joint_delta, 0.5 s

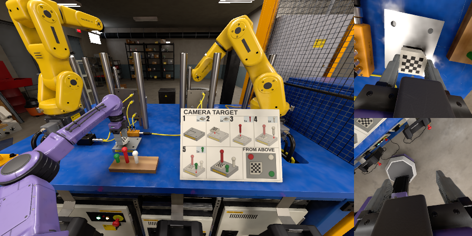R joints 170 30 35 77 21 -140 77, 430 -270 1196, 0 0 -100, 1 -100 0, 94. L joints 118 73 78 73 -36 -135 -17, 496 543 957, 1 -1 -100, -92 -39 0, 53. Torso joints 606. Base. Camera 134 39 1354, 82 38 -44, 42 -91 0

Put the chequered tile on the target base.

R501501500501500500500500 L486534510534466560465490 B500500500
